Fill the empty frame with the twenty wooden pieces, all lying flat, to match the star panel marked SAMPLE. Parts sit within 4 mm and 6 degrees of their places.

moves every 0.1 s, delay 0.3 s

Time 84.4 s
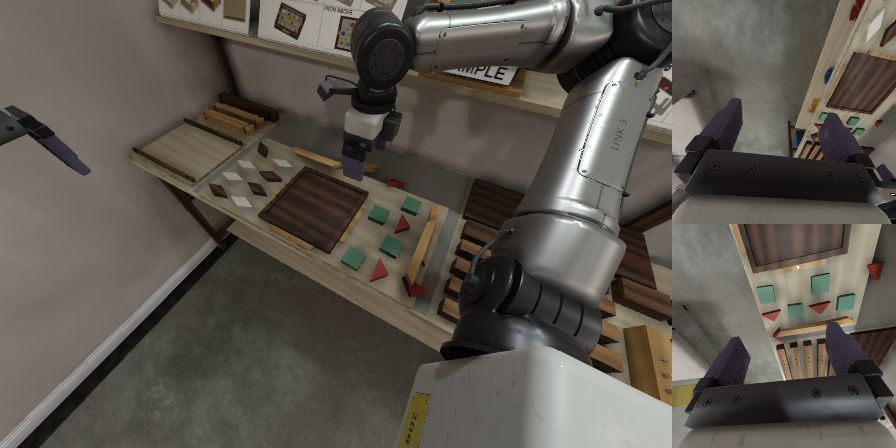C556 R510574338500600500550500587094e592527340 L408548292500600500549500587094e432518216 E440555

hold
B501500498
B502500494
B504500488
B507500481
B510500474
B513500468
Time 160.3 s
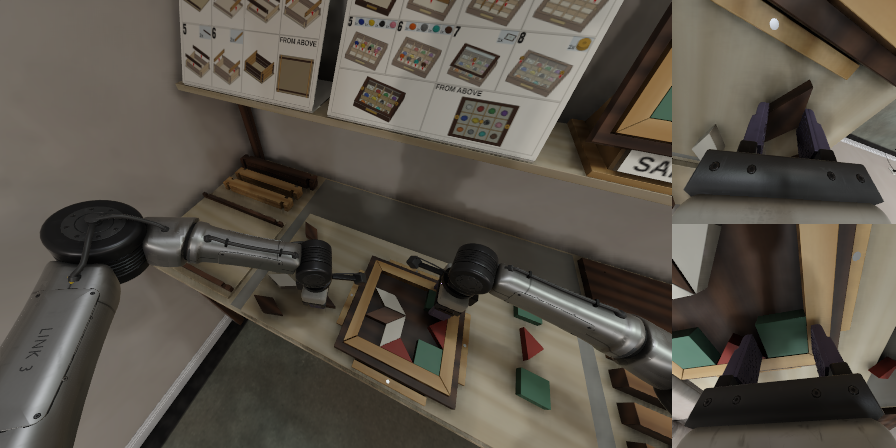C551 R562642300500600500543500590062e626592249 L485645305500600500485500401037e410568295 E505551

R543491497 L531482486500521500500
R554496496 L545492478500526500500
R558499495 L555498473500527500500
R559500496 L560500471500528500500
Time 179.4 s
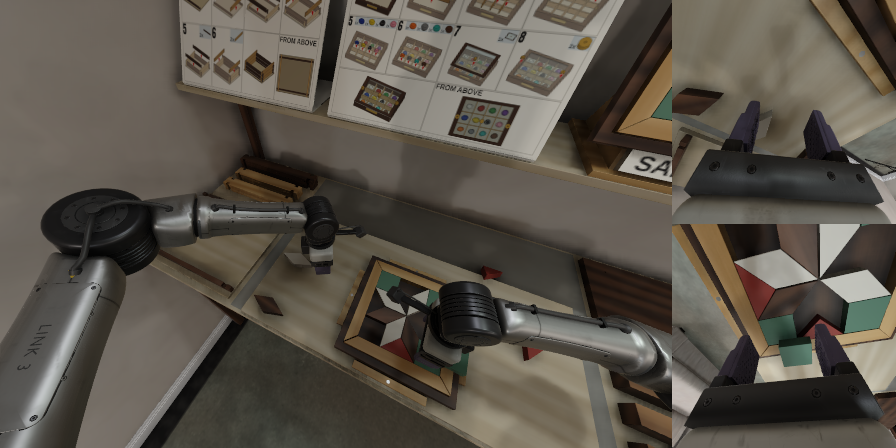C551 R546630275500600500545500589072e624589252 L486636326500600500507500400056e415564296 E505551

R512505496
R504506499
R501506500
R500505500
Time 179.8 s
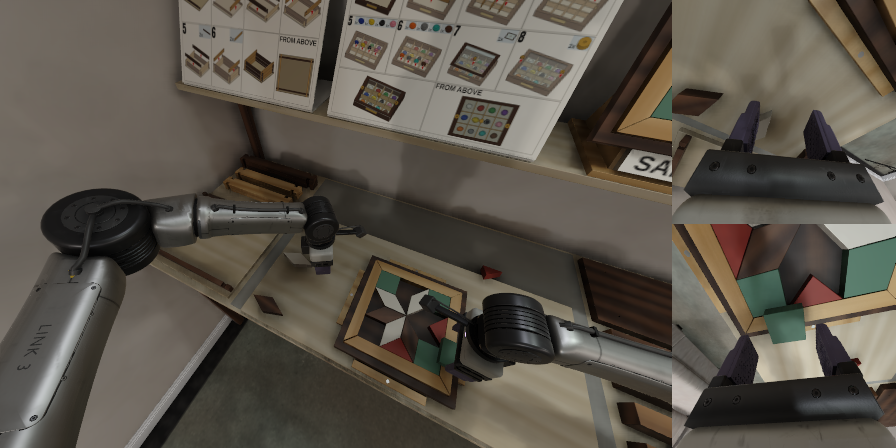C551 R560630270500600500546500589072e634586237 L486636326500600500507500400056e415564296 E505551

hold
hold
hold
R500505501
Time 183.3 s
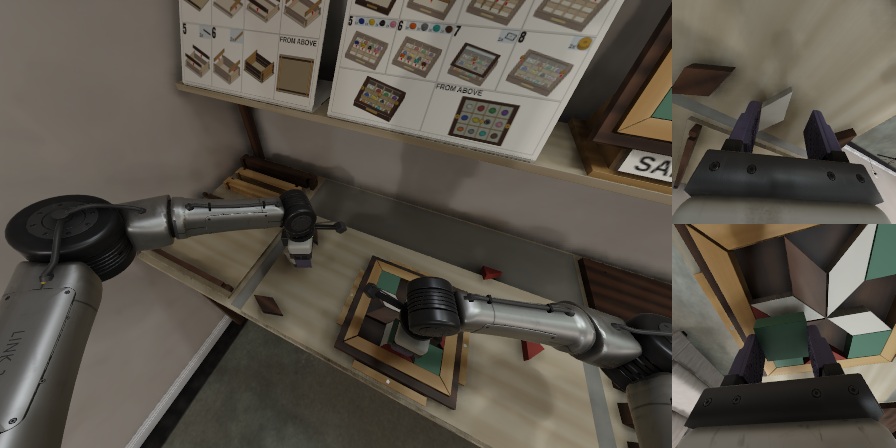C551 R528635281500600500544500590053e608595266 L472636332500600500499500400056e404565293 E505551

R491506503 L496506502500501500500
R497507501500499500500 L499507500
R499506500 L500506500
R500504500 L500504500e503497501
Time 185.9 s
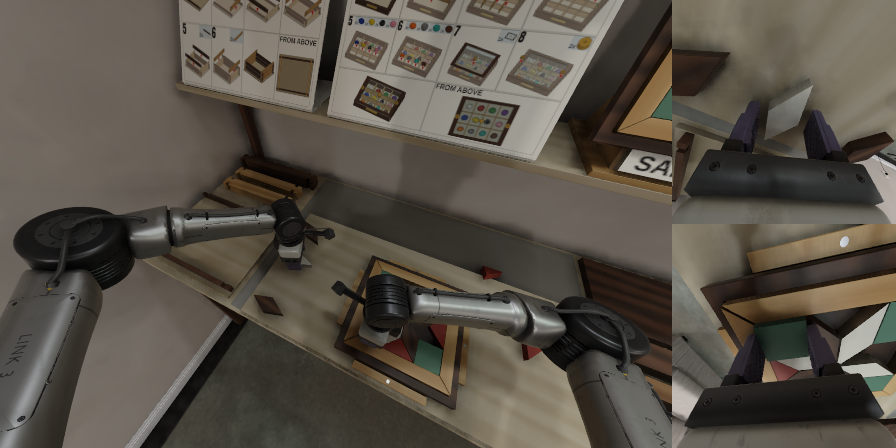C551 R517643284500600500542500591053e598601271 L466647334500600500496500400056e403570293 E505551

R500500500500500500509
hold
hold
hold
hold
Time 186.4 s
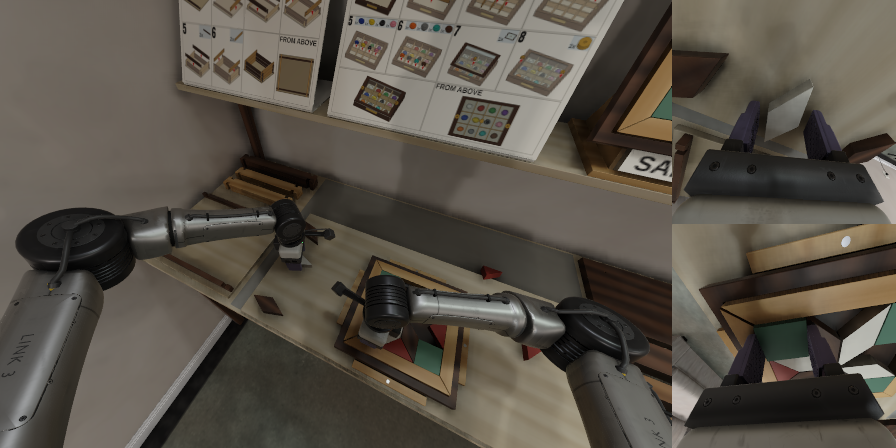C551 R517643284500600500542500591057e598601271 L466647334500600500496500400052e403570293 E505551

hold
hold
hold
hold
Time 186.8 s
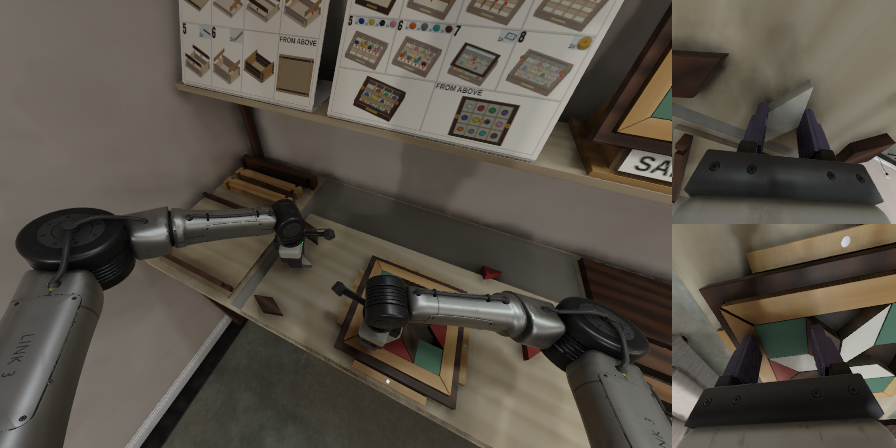C551 R517643284500600500542500591062e598601271 L466647334500600500496500400037e403570293 E505551

R501497500 L500496500
R502494500500502500494 L501490500
R508487500500506500500 L503479499500501500500
R516483499500512500500 L506472496500502500500
R530485498500518500500 L516474490500503500500
R542491496500522500500 L527483483500505500500e514486504
R553496494500523500500 L540492475500506500500
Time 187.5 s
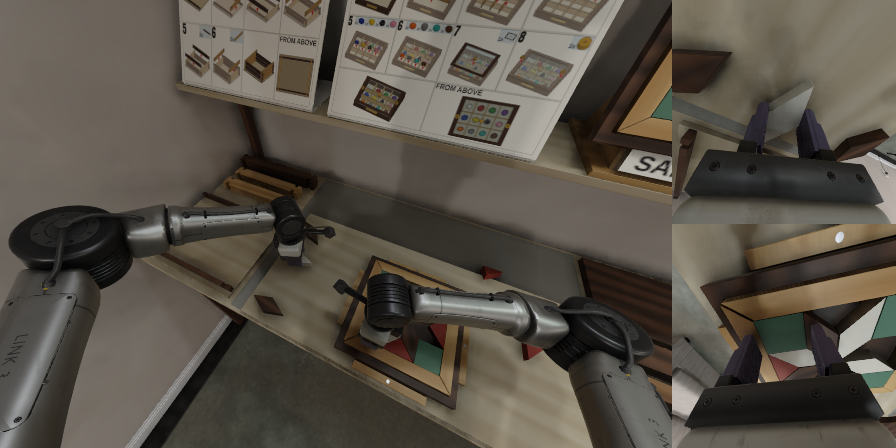C551 R519641284500600500546500589062e599600271 L467643334500600500496500400037e402568293 E505551

R557499494500523500500 L549498470500507500500
R559500495500524500500e545486455 L553500467500507500500
R559500495499524500500 L554500466500507500500
R559500495500524500500 L554500466500506500500e544499507
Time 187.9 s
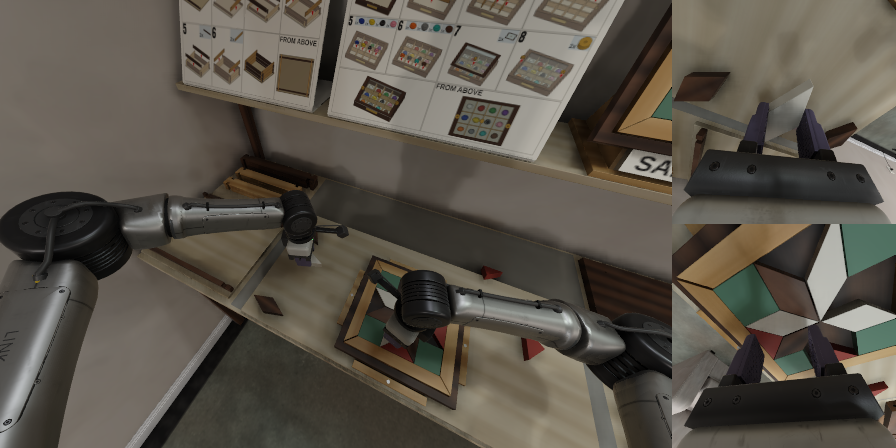C551 R538636282500600501572500569056e618596256 L480635326500600500488500401037e410563295 E505551

R558501495500523500500 L554500466499506500500e546499505
R558500495500523500500 L554500466499507500500e549501503
R559500495500524500500 L554500466500507500500e550501500
R559500495500524500500 L554500466500506500500
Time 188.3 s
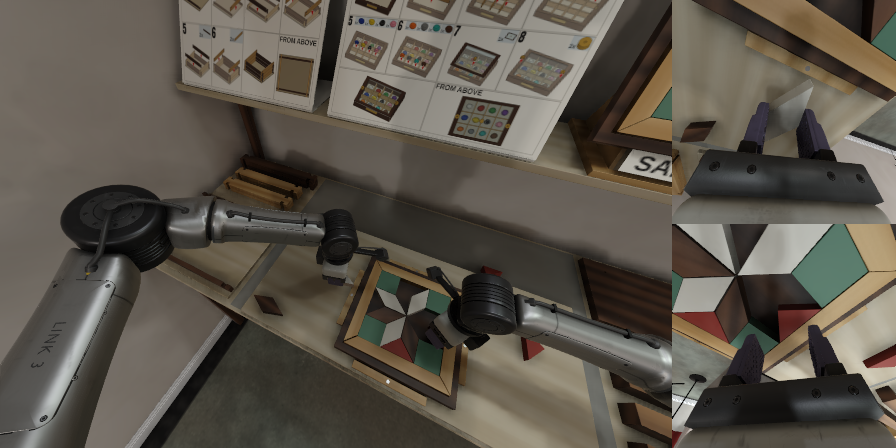C551 R562636280500600500591500541056e634589236 L502635312500600500479500402037e428563298 E505551

R559500495500524500500 L554500465500507500500
R558499495500523500500 L553499466500507499500
R556500495500523499500 L551500468500507499500e549504489
R547501496500523499500 L543501473500506500500e542502488
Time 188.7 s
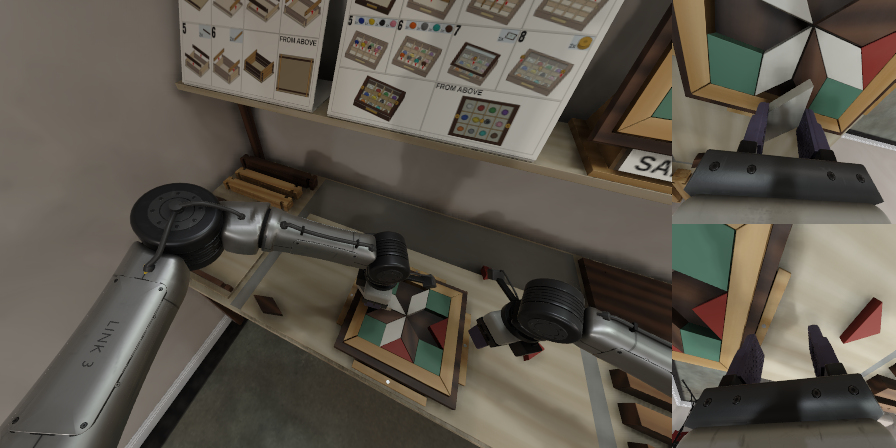C551 R587636278499600500600501508056e642582216 L525634298499600500470500405037e450564297 E505551

R536502497500521500500 L533502479500506500500
R522504498500515500500 L520504487
R511505499500509500500 L510505494500502499500
R503506500 L503506499
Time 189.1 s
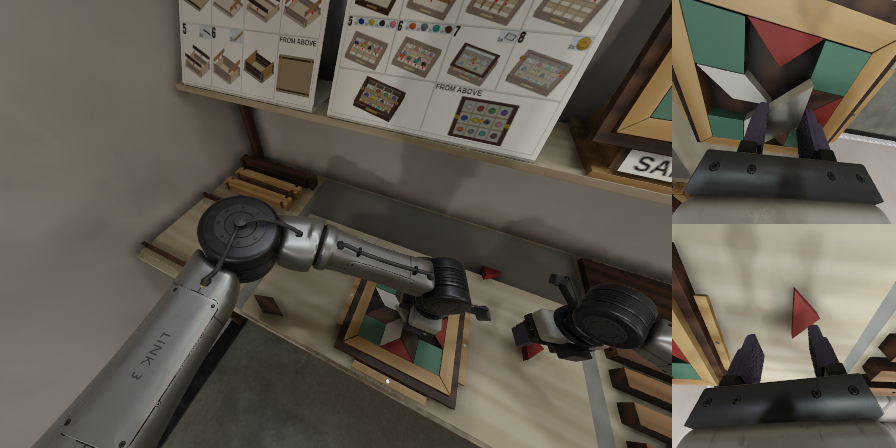C551 R608637277500600500597500474056e645577204 L544635285500600500461500408037e467566293 E505551

R500506501 L500506500
R500504501 L500504500
R500503500 L500502500
hold
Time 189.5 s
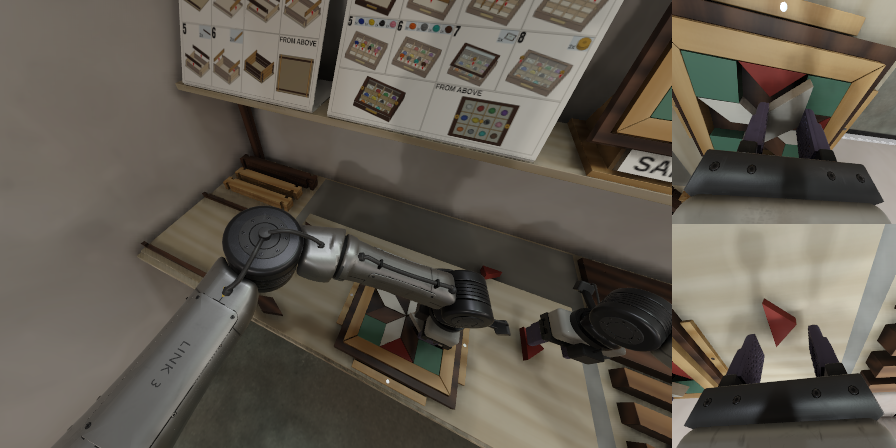C551 R613639276500600500593500464056e645577203 L548637283500600500458500409037e470568292 E505551

hold
hold
R500501500 L500501500
R500503500 L500503500
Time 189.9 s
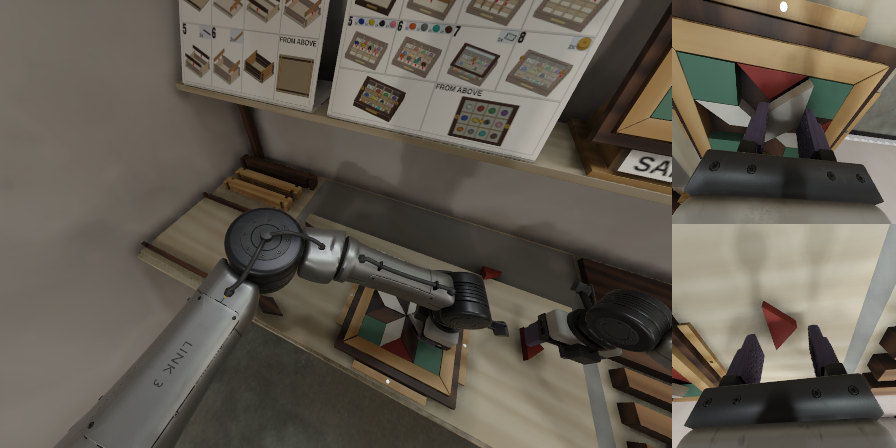C551 R613640276500600500593500464056e645577203 L548638283500600500458500409037e470569292 E505551

R500505500 L500504500
R500506500 L500504500
R500506500 L500504500
R500506500 L500504500
R500506499 L500504500
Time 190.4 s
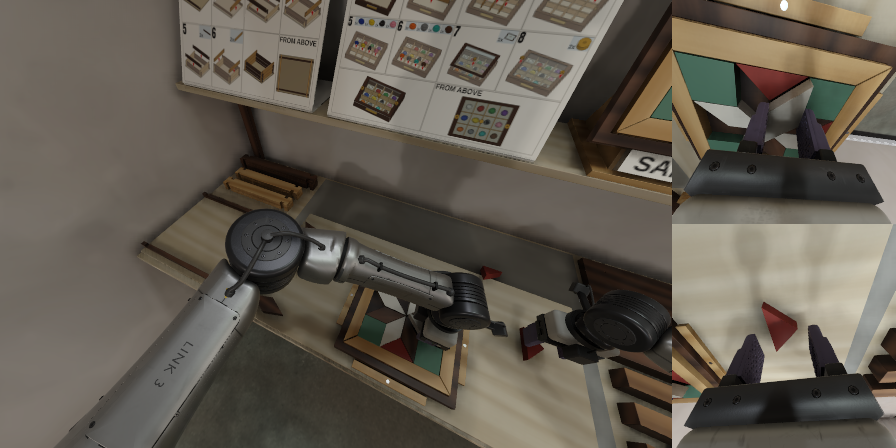C551 R612641276500600500593500464056e645578203 L548639283500600500458500409037e470570292 E505551

R500506499 L500504500
R500505500 L500504500
R500506500 L500504500501501501500
R500506500 L500504500
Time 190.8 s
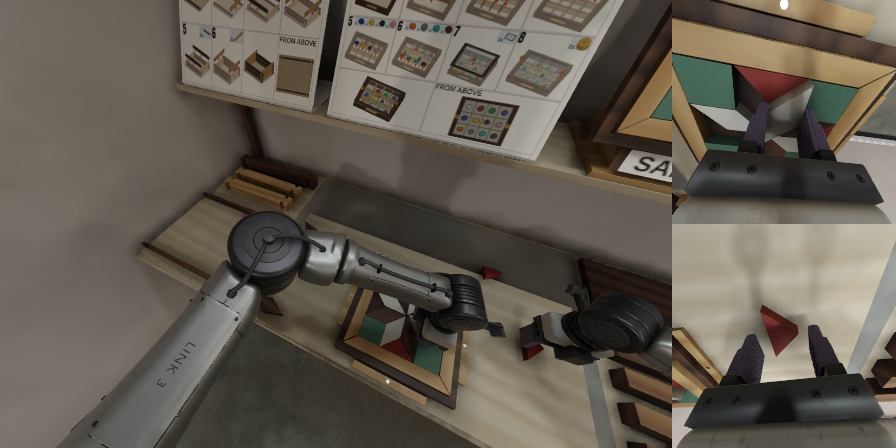C551 R612644276500600500593500464056e645578203 L548641283500600500458500409037e471571292 E505551

R500506500 L500504500500500500500
R500504500 L500504500
hold
hold
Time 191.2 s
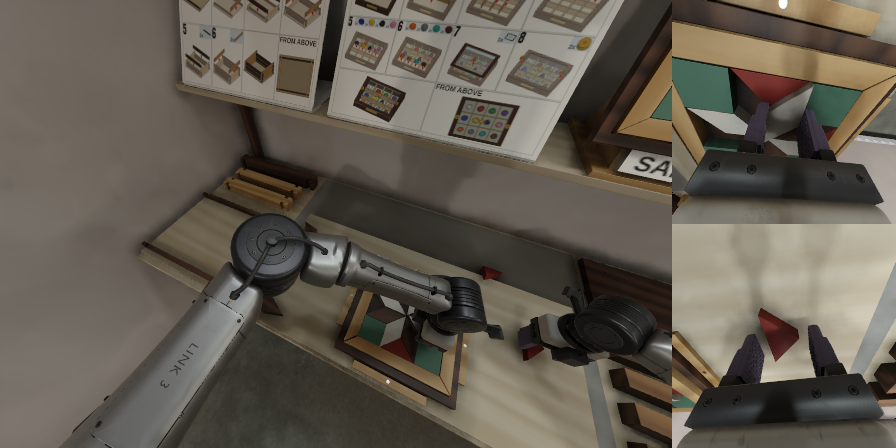C551 R613646276500600500593500464056e645579204 L548643283499600500457500410037e471572291 E505551

R500500500500500500472 L500500500500500500510
L500500500500500500509
hold
hold
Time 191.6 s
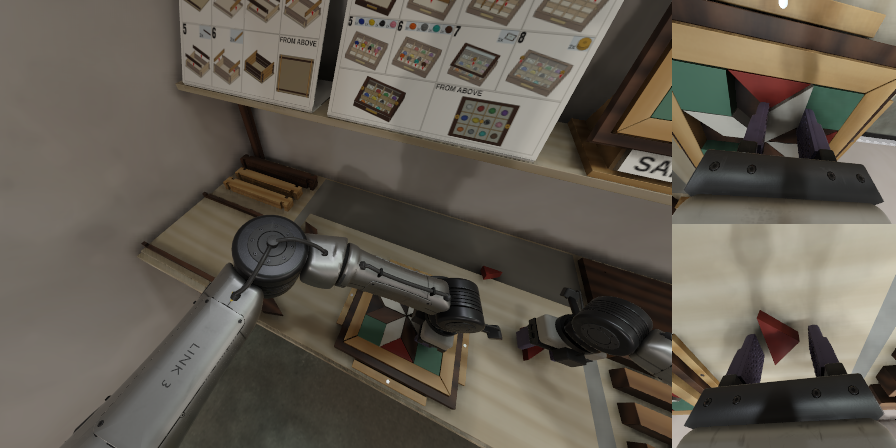C551 R612647276500600500593500464056e645579204 L548644283500600500458500409037e471572291 E505551

hold
hold
hold
hold
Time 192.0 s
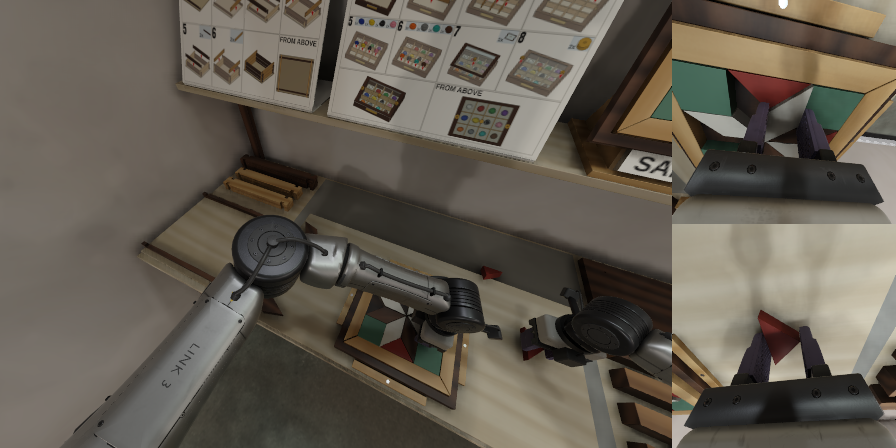C551 R612647276500600500593500464037e645579204 L548644283500600500458500409037e471572291 E505551

hold
hold
hold
hold
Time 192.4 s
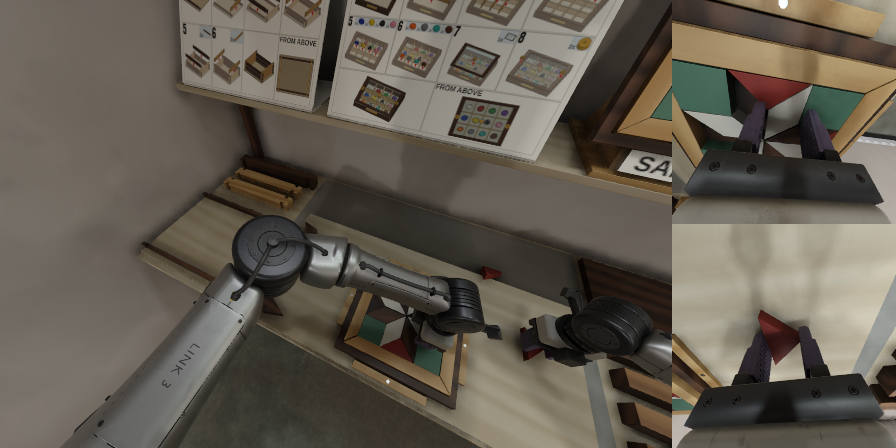C551 R612647276500600500593500464036e645579204 L548644283500600500458500409046e471572291 E505551

R500496500 L499497500
R500490500 L497493501500500500510
R497479501 L491487502500499500500
R492472502 L482483504500497500500e483484506
R480475506e499499510 L465485507500496500500e466483511
R466483509500501500500 L450491509500495500500e454484513
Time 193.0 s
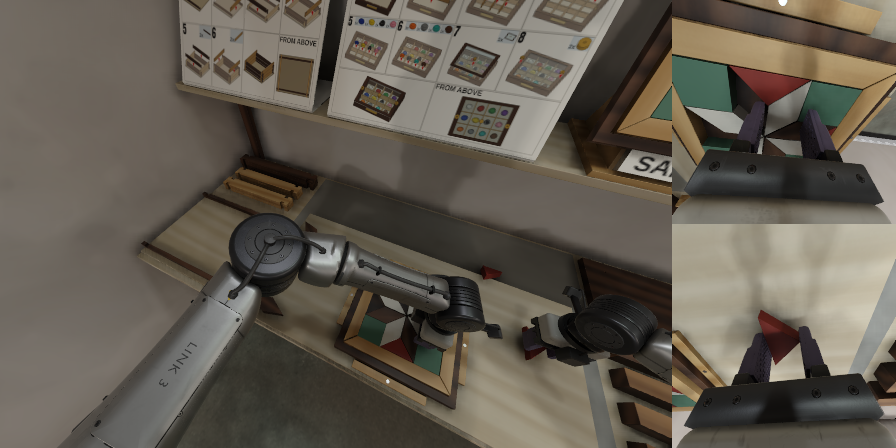C551 R612643276500600500593500464036e645578204 L547641283500600500458500409046e469570292 E505551

R449491515 L438495512500495500500
R438500517499501500500 L432500513500495501500
R432500518499501500500 L429500512500495501500
R431500519500502500500e477520559 L430500512499495500500e432493500
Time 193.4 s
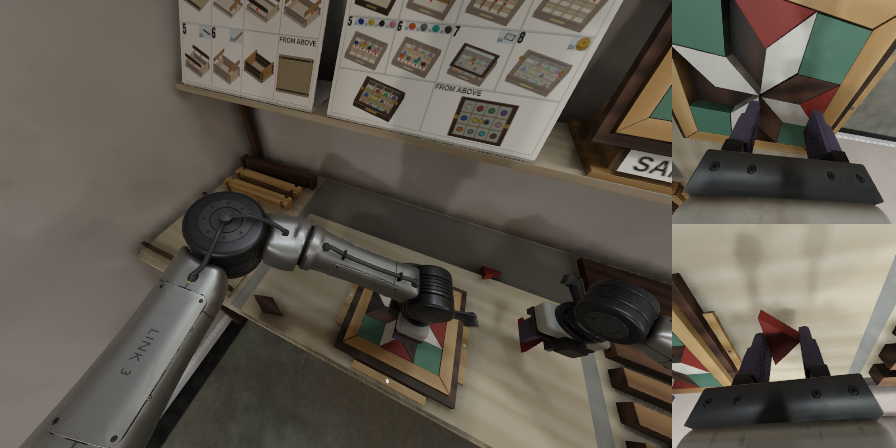C551 R599635280500600501593500463036e644580211 L528636286500600501464501407056e451564297 E505551

R431500519e471518561 L430500513499494500500e432492495
R431500519500501500500 L430500513500494501500e432493490
R431500518500501500500 L430501512500495501500e433496485
R431500518 L431500512500495500500e433497479
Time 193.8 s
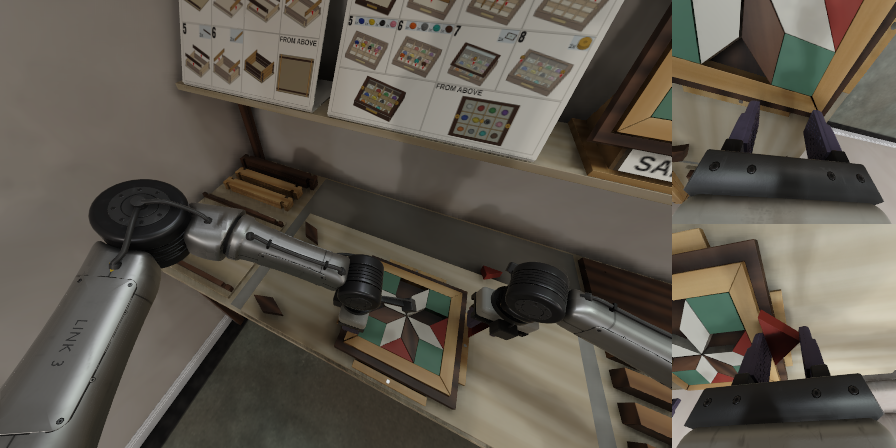C551 R571635287500600500592500461036e634589236 L499636292501600500472500404056e423561297 E505551

R432500518500501501500 L432501512500495500500e435498474
R435500518500502501500 L435501511500495501500e440499471
R445500515 L445500510500495501500e452500473
R457502512501501500500 L457502508499495500500e463501477
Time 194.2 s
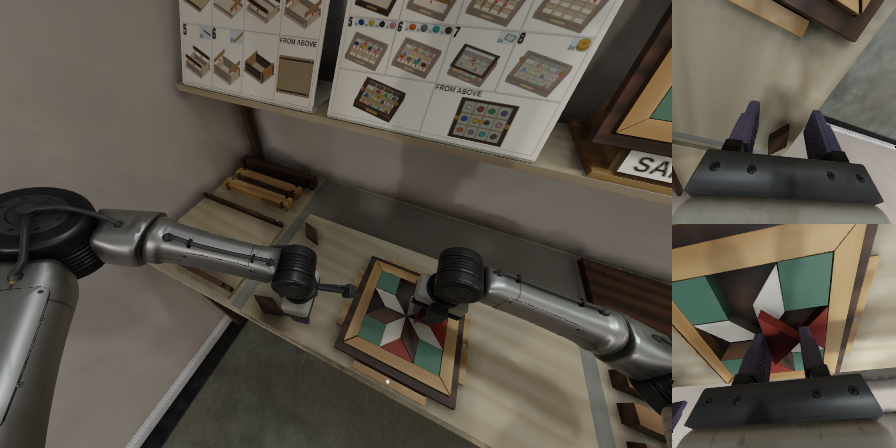C551 R542635295500600500592500460036e615595259 L470636297500600501479501402056e395559289 E505551

R475504507 L474503505500497500500
R488505503 L487506502500498500500
R497506501 L496507500
R500506500 L500506500
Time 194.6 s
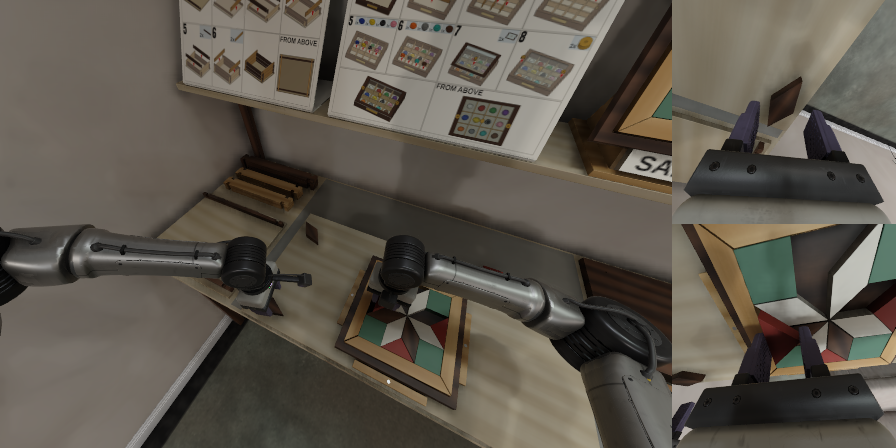C551 R524636300500600500591500458036e600598271 L452637300500600500485500401056e379560279 E505551

R500505500 L500504501
hold
L500501500
hold
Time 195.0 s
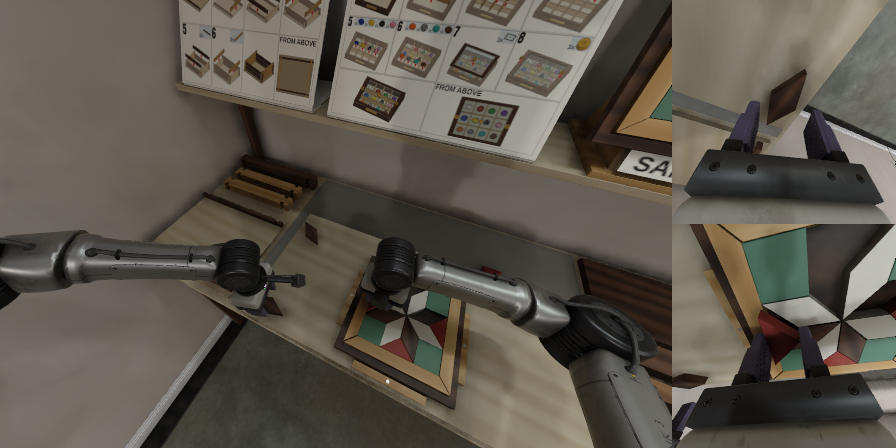C551 R522638300500600500591500458036e599599271 L451639300500600500486500401056e378561279 E505551

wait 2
R500501500 L500501500
R500503500 L501503500
R500504500 L501505500500501501500
R500504500 L501506500
R500504500 L501506500500501500500
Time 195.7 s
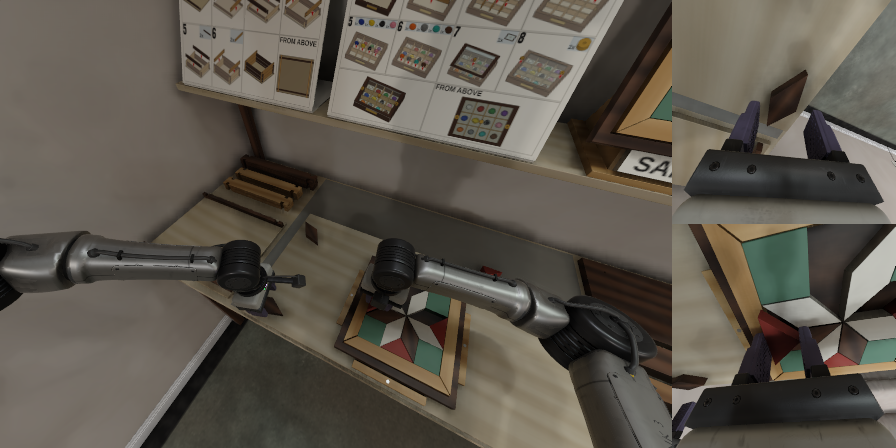C551 R522639300500600500591500458036e599599271 L451640300500600500486500401056e378562279 E505551

R500505499 L501506500
R500505499 L501506500
R500504500 L501506500
R500504500 L500506500
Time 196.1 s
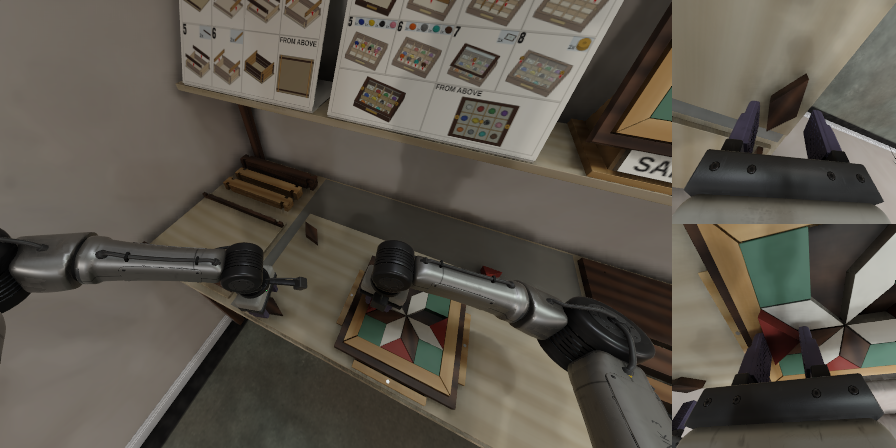C551 R522641300500600501591500458036e599600271 L451643300500600500484500401056e379563280 E505551

R500504500 L500506500
R500504500 L500506500
R500504500 L500506500
R500503500 L500504500
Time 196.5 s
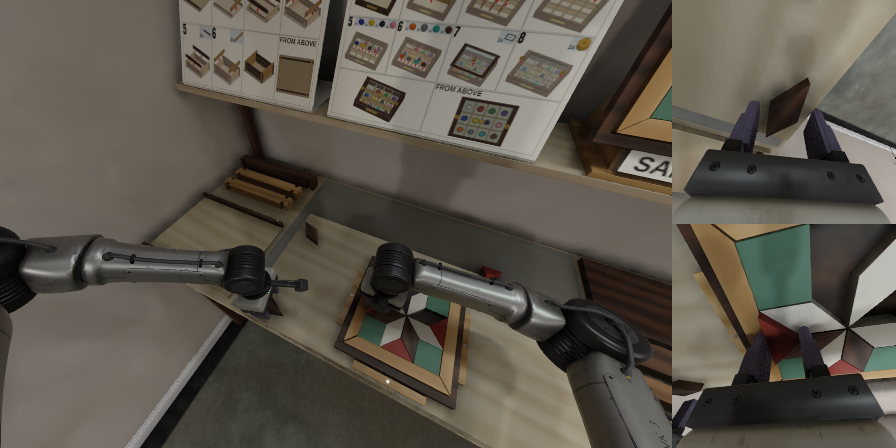C551 R522642300500600500591500458036e599601270 L451645300500600500484500401056e380565281 E505551

hold
hold
R500500501499500500510 L500500500500500500472
hold
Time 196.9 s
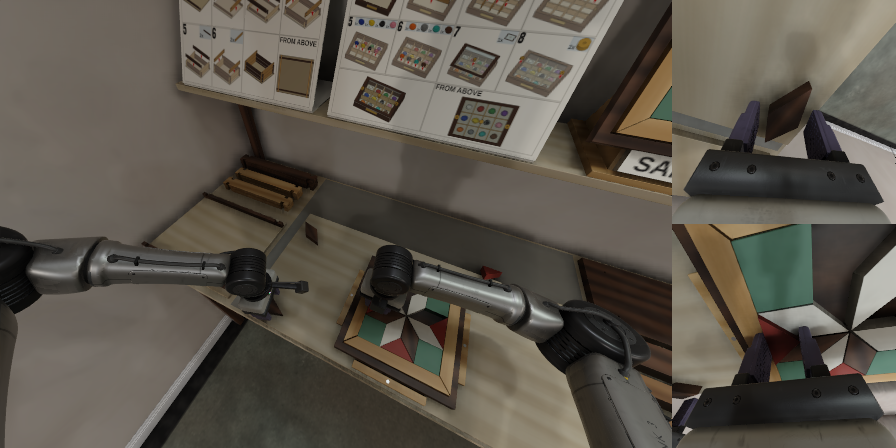C551 R522644300500600500591500458036e599602270 L451647300500600500484500401056e380566281 E505551

hold
hold
hold
hold
hold
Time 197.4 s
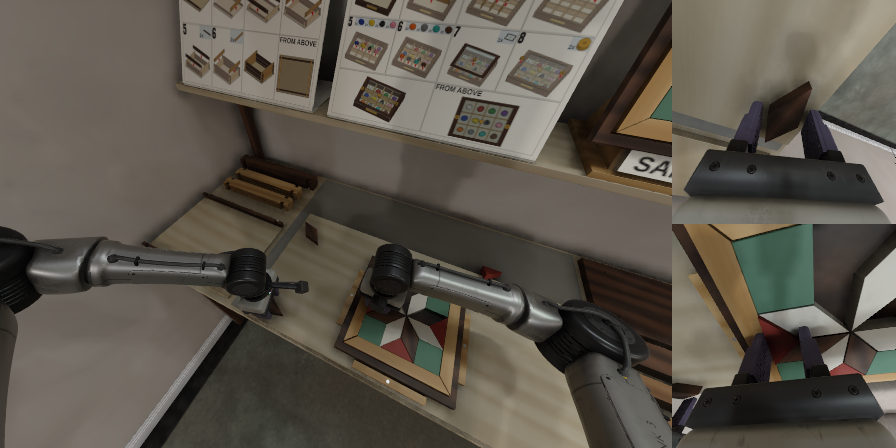C551 R522644300500600500591500458039e598602270 L451647300500600500484500401041e380566281 E505551

hold
R501498500 L499496500
R502494500500501499500 L500490500500501500500
R508488502498504499500 L503480500500502500500
R517484505496507499500 L508473501500504500500
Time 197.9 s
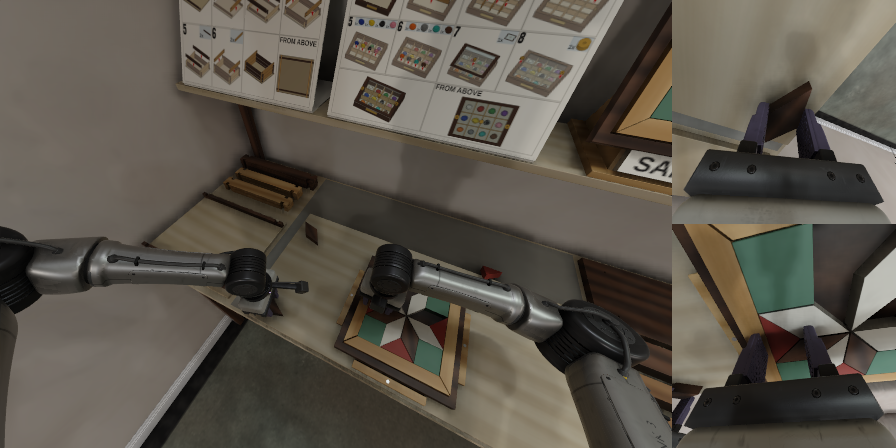C551 R523643300500600500591500458046e598602270 L451646300500600500484500401037e380565281 E505551

R532486510494510498500 L520475502500510500500e515483508
R545491514492513497500 L534483502500516500500
R556496517491514498500 L550491503500519500500
R561498519491514499500 L561497503500520500500
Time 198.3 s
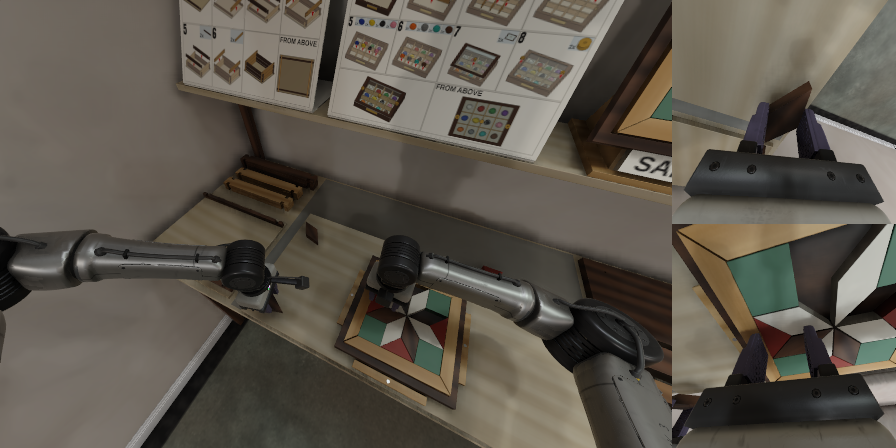C551 R530638302501600495587496450046e602599269 L455637300500600500477500403037e382560281 E505551

R562500519491513499500 L567500503500520500500e562501527
R561500519491513499500 L568500504500520499500e563501522
R561499520491514499500e515489490 L568499504500520499500e564503518
R561499520491514500500 L568500504500520499500e565508513
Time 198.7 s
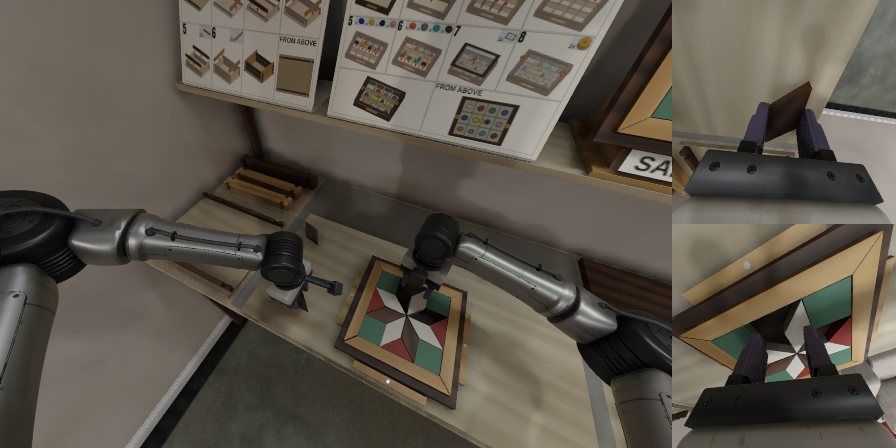C551 R550637309501598483576488437046e610596264 L475635301499600500454500411037e396559289 E505551

R561500520492514500500 L569500504501520500500e564507508
R560500519492513501500e503489501 L568501504501520500500e564509504
R559500519492513502500e498486506 L567500503500520499500e563511498
R558499519492514502500e492488511 L564500504500520499500e560512494
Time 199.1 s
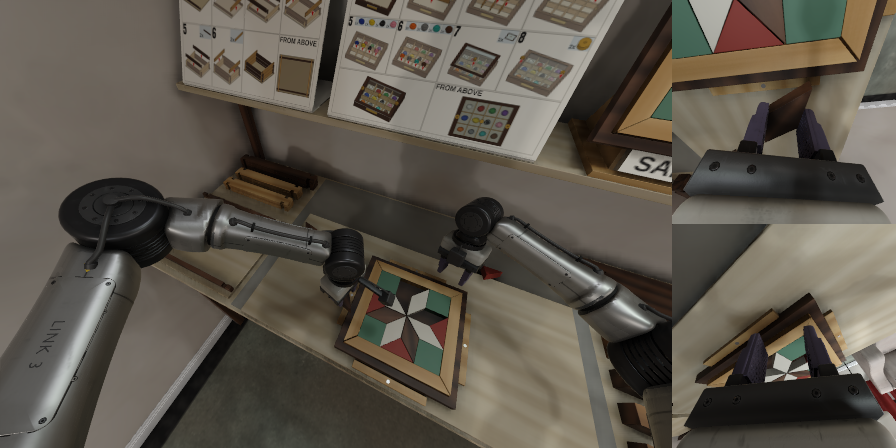C551 R579637318496595469561477424046e617592259 L507635303500600500428500431037e430561298 E505551

R549501517492513502500 L555500504501519500500e552511492
R536502513493511502500 L542502503501518500500e540509491
R520506507495508501500e484499514 L524504502500513499500
R509510503497505500500e488501509 L511505502500507499500
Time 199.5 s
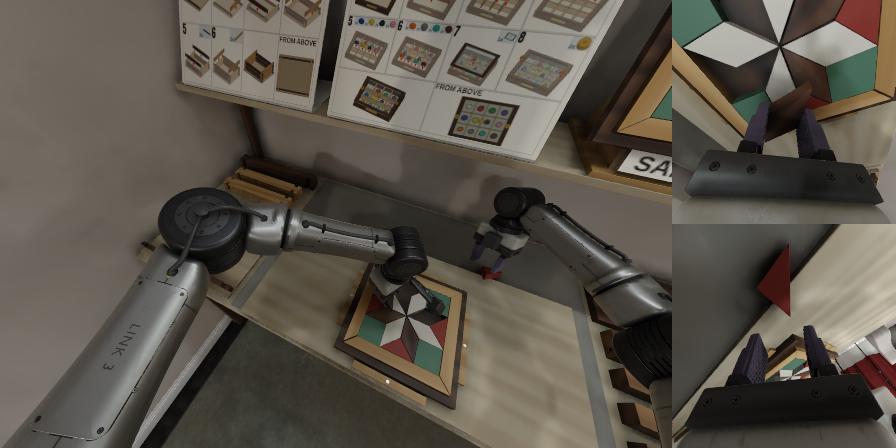C551 R600636325487591460548471417046e616588261 L530635304500600500413500451037e449564297 E505551

R502511502 L504505502501503500500
R500512501 L501508500
R500507500 L499505500500500500500
R500504500500500500500 L499502501
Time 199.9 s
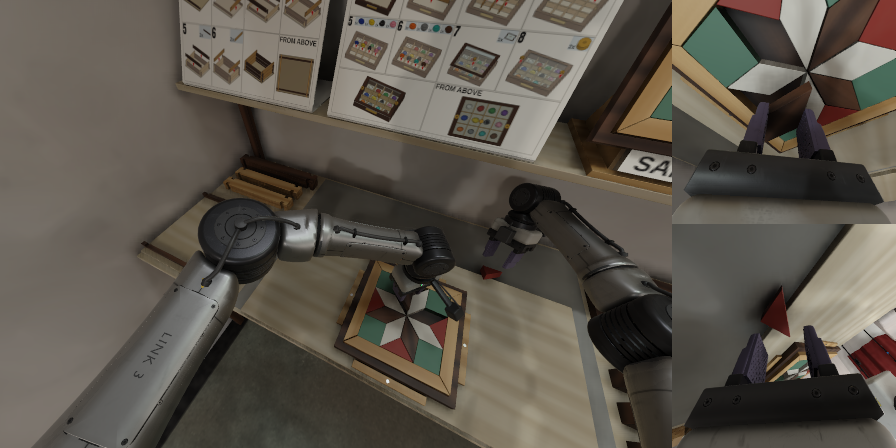C551 R608640328480587456539466415046e608588267 L540637305500600500406500466037e462568294 E505551

R500502501
L500500500
hold
hold
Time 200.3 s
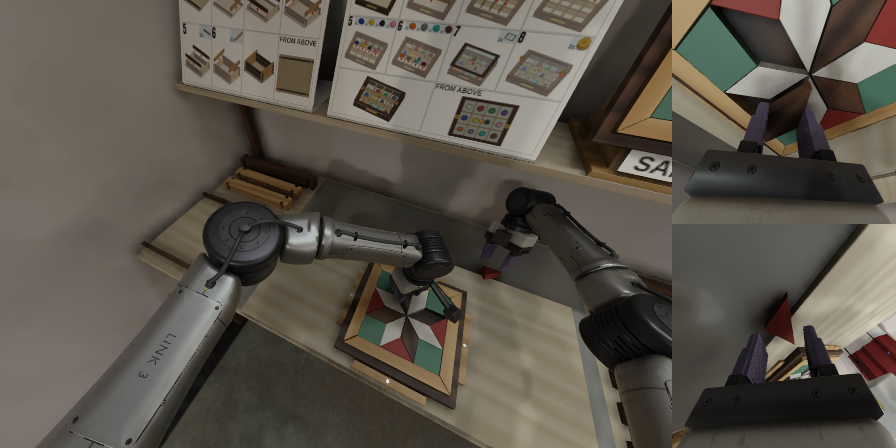C551 R608642328480588456539466415046e608589268 L540638305500600500406500466037e462569295 E505551

hold
R500502500 L500501500
R500505500500500499500 L500503500500501500500
R500506500 L500504500
R500506500501501499500 L500504500
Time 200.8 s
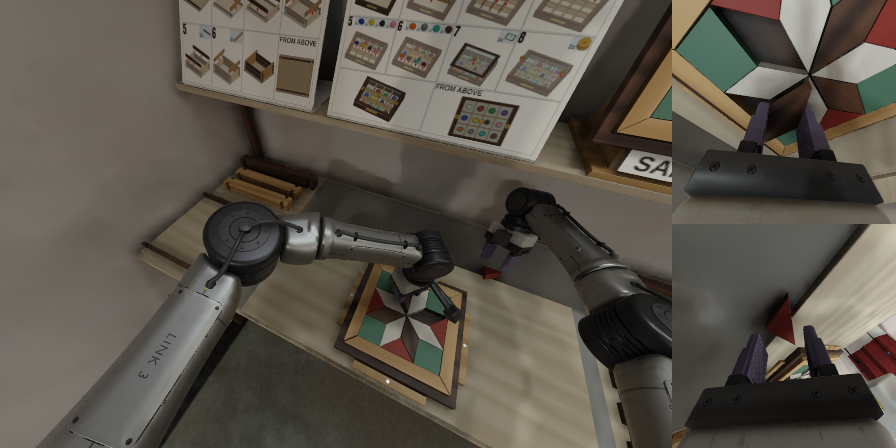C551 R608642328480588456539466415046e608589268 L540638305500600500406500466037e462569295 E505551

R500506500501501499500 L500504500
R500506500 L501504500
R500506500 L500504500
R499505499 L500504500
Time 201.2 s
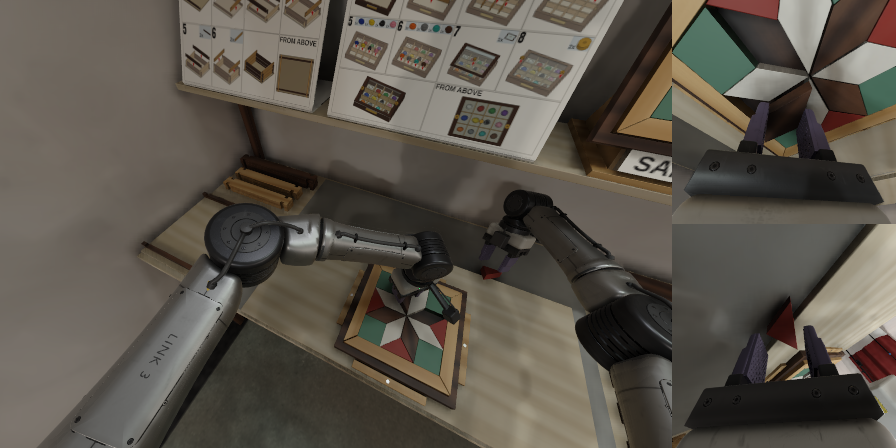C551 R609644328481588457538466414046e608590268 L540640305500600500406500467037e463570295 E505551

R499505498 L500504500
R499505497 L500504500
R499505497 L500504500
R499505498 L500504500
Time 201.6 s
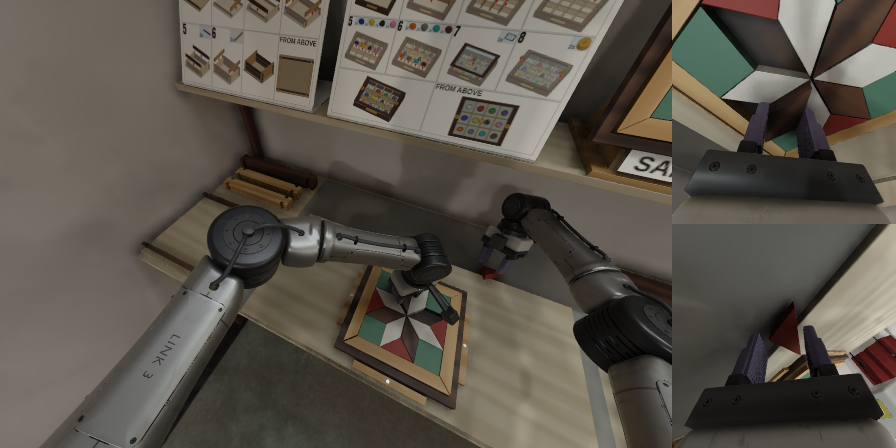C551 R608647327482588457538466414046e607591267 L540642305500600500406500467037e463571294 E505551

R499504498 L500503500
hold
hold
hold
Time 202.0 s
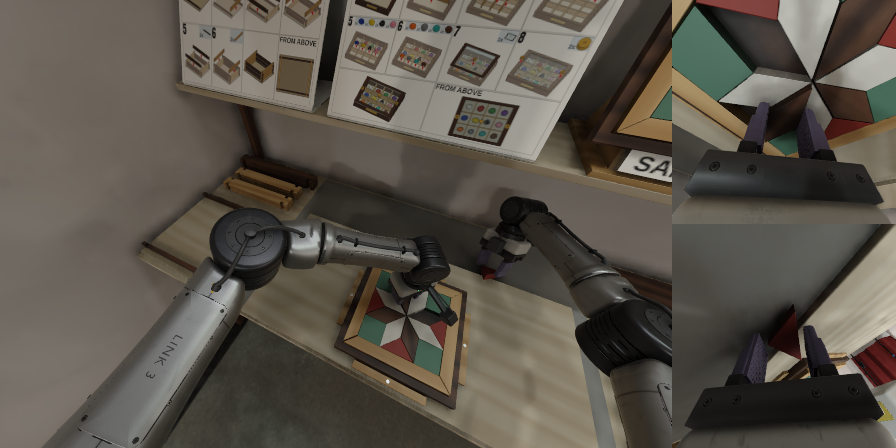C551 R608649326482588457538466414046e608593267 L540643305500600500406500467037e463572294 E505551

R500500500500500500481 L500500500500500500510
L500500500500500500509
hold
hold
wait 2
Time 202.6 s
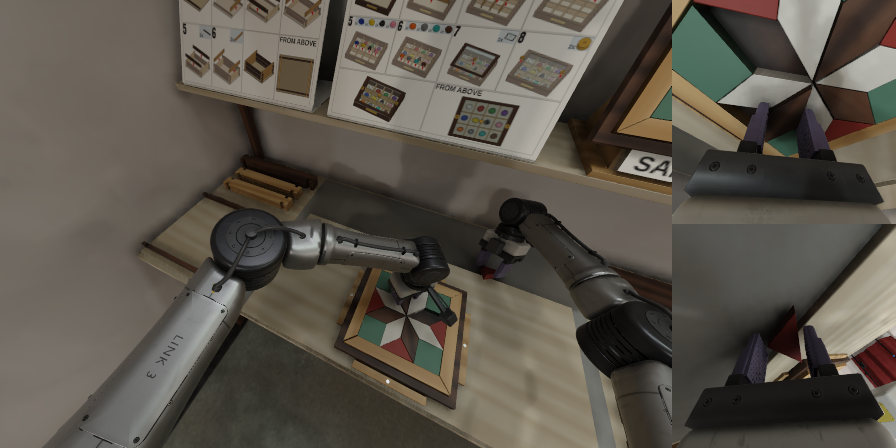C551 R608649326482588457538466414046e609593266 L540643305500600500406500467037e463572294 E505551

hold
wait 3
R500497500 L500497500
R500491500 L499494501500499500510
R499480500501496499500 L494488505500497500500
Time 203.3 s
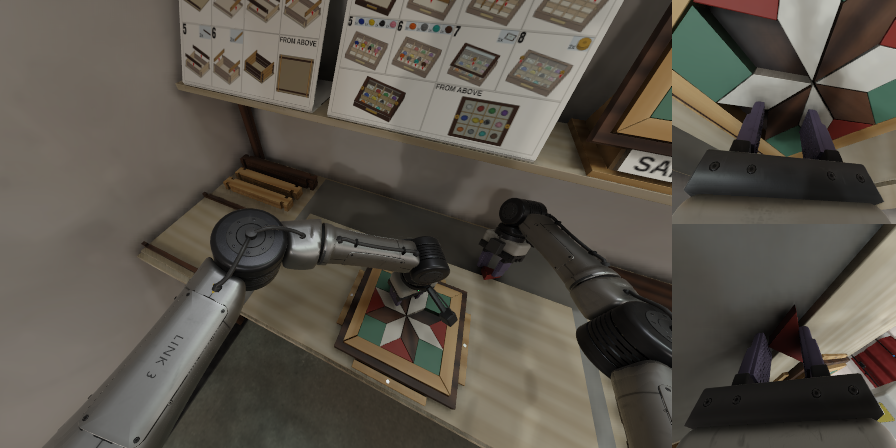C551 R608649326482588457538466414036e609593266 L540643305500600500406500467046e463572294 E505551

R496470499503490499500 L487483511500495500500
R488469497505478499500 L477485520500493500500
R480475494506467499500 L467491528500492500500
R469486491508459499500e513490490 L459496534500491500500
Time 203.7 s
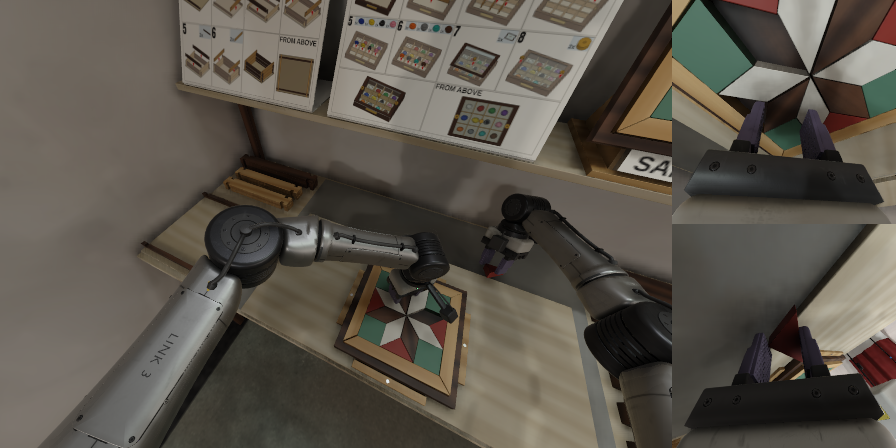C551 R607643326484589457541466415036e610591266 L538640306500600500407500464046e462571295 E505551

R461495489509456501500e511494491 L454498538500490500500
R457500488508455502500e508497492 L454500539500490500500
R455501488508456504500e505500495 L454500539500491500500
R454501488507456505500e502500498 L454501539500491501500
